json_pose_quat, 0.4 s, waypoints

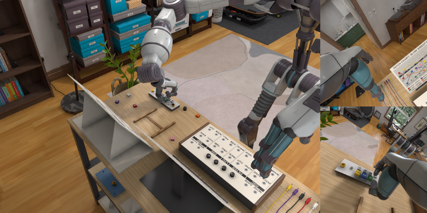R 611 -236 46, 0 0 -100, -100 -8 0, 7, tips 24 38 134, 26 78 135, 9 54 91. L 771 488 482, 0 0 -100, -100 0 0, 119, tips 22 14 152, 30 -130 154, 6 -130 154. Base. Camera 1186 668 936, -38 -65 -66, -86 52 -1
{"right": {"position": [0.611, -0.236, 0.046], "rotation": [0.000, 0.735, -0.678, 0.000], "gripper": 0.007, "thumb": [0.024, 0.038, 0.134], "index": [0.026, 0.078, 0.135], "middle": [0.009, 0.054, 0.091]}, "left": {"position": [0.771, 0.488, 0.482], "rotation": [0.001, 0.707, -0.707, 0.000], "gripper": 0.119, "thumb": [0.022, 0.014, 0.152], "index": [0.030, -0.130, 0.154], "middle": [0.006, -0.130, 0.154]}, "base": [0.000, 0.000, 0.000]}

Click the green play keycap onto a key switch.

{"right": {"position": [0.616, -0.239, 0.046], "gripper": 0.008, "middle": [0.008, 0.054, 0.092]}, "left": {"position": [0.771, 0.487, 0.483]}}
